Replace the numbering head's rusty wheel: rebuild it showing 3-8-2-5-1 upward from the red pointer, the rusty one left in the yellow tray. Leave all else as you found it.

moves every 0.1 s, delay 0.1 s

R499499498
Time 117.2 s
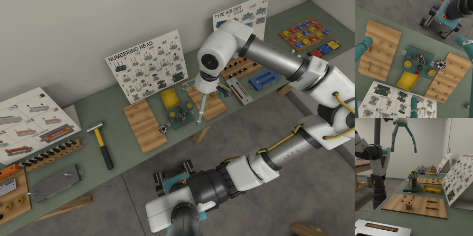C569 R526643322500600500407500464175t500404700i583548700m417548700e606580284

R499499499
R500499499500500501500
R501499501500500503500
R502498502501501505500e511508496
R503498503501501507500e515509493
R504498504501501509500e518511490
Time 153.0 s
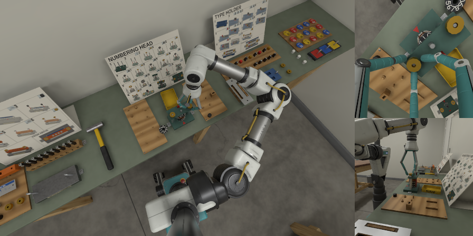C569 R517680336500600499447501585037t500475700i521512700m479513700e601634325

R500499499500572500500
R499499498500572500500
R499499498500572500500m500499500e504494496
R499499498500572500500
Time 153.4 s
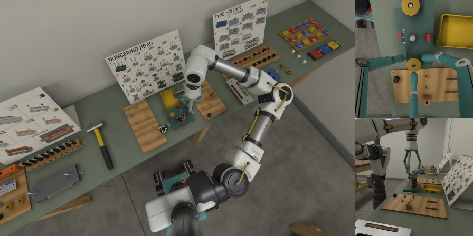C569 R517680336499600499527501596038t500474700i522512700m478513700e601633324

R499498498500572499500
R499499498500572500500
R499499499500573500500e503495497
R499499499501573500500
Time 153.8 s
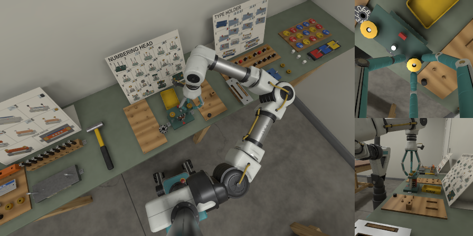C569 R517680336500600500584501555038t500474700i522512700m478512700e602631324

R500498498500573499500
R499498499500572500500e504494497
R499499499500572500500
R499499499500572500500
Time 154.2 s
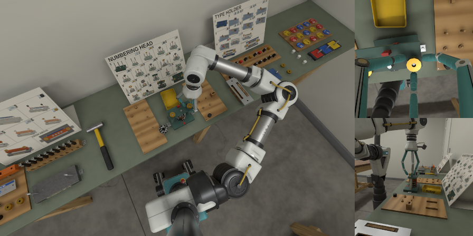C569 R517680336500600500597500475038t500474700i522512700m478512700e602629323

R500499498500572499500
R499499498500572499500e502494497
R499498498500572500500
R499498498501572500500
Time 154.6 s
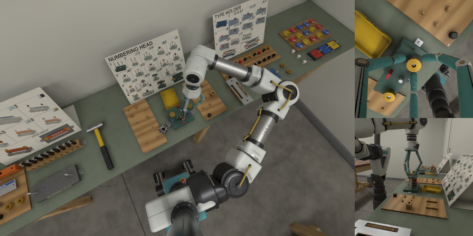C569 R517680336500600500547500412038t500474700i522512700m478512700e602627322

R499499499500573500500e504495496
R500500499500573500500
R499499499500573500500
R500498498500572500500e503493495
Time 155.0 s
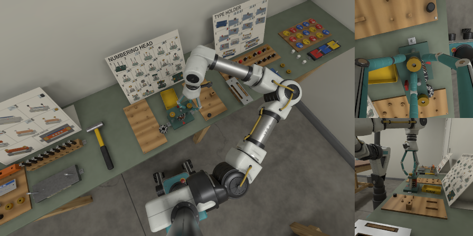C569 R517680336500600500467500406038t500474700i522512700m478512700e603625321

R499498499500572500500
R499498499500572500500
R499499499500572500500
R500499499500560500500t500506500i495498500m506497500
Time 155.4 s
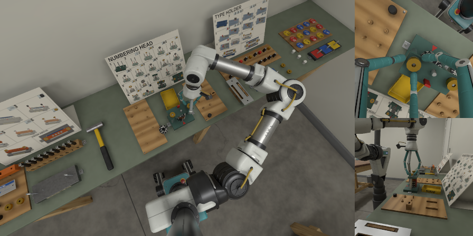C569 R517679336500600500408500461038t500474700i522512700m478512700e603622320

R500499499500539500500
Rt500506499i495498500m506497499
Rt500506500i495497500m506497500
R499499498t500506500i500499500m501499500
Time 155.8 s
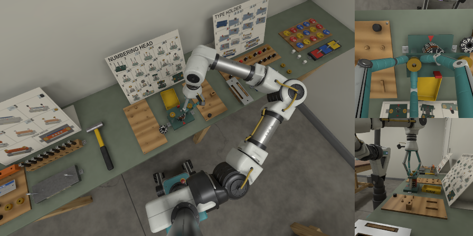C569 R518679336500600500400500504026t500481700i518510700m484510700e603621319

Rt500503499i495497498m505497498
Rt500507497i489494496m511493496
Rt500511495i485491494m516490493
R499499498500497500500m515491494
R499498498500478500500e502501499
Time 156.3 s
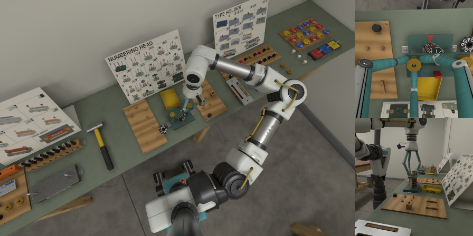C569 R517680336500600500400500503023t500482699i516510699m485509700e603621319

R499498498500456500500
R499498498500439500500
R499498499500433500500
R499498499500431500500i488492496e501508502
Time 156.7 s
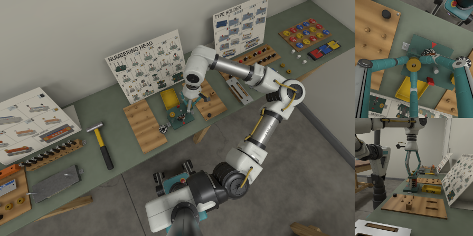C569 R517680336500600500414500448024t500482699i516510699m484509700e603623320

R499498498500430500500
R499498498501429500500
R499498498501429500500e501507501
R500498498501429500500
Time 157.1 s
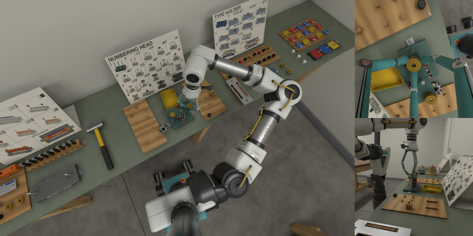C569 R517680336500600500468500405024t500482699i516510699m485509700e602625321

R500498498500430500500
R500498499500430500500i488491496e502506500
R499498499500430500500
R499498498501429500500
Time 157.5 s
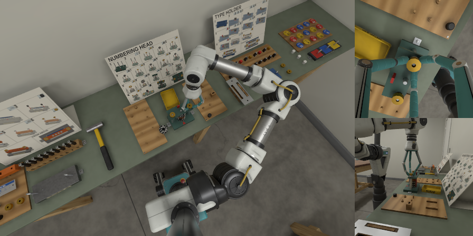C569 R517680336500600500546500411024t500482699i516510699m484509700e602626322

R499498498501429500500
R500498499500429500500e502506501
R500498499500430500500
R499498499500430500500
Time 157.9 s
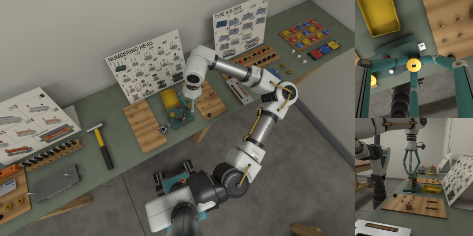C569 R517680336500600500596500472024t500482699i516510699m485509700e602628322

R499498499500430500500
R499498499500429500500e503507500
R499498499500429500500
R499498498500429500500
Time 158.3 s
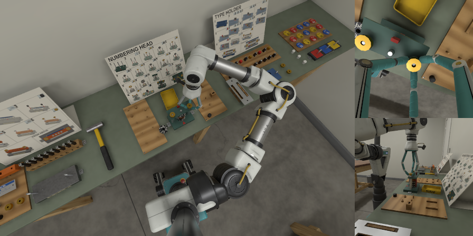C569 R517680336500600500587500550024t500482699i516510699m484509700e602630323

R499498498500430500500i488490495
R499498499500430500500e503507500
R499498499500430500500
R499498498500429500500
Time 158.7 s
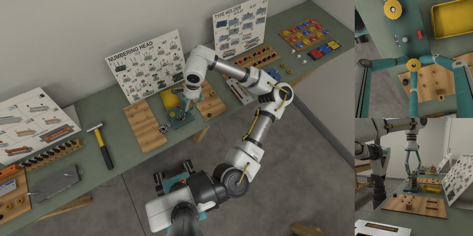C569 R517680336500600500515500599024t500482699i516509699m485509700e601632324

R499498498500429500500
R499498498500429500500e501505500
R499498498500433500500t500508498i491493497m511494496
R499498498500452500500t500503499i497497499m504498499
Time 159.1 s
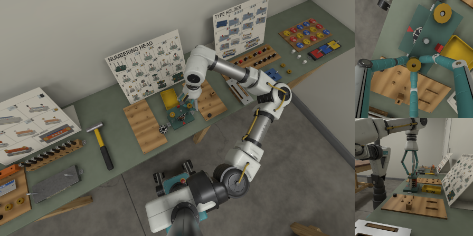C569 R517680336500600500447500585024t500482699i516509699m485509700e601634324

R499498498500473500500t500499500i501500500m499500500
Rt500499500i501500500m499501500
R500499499500501500500t500498500i502501500m499501500
R500499499500522500500t500498500i502501500m499501500
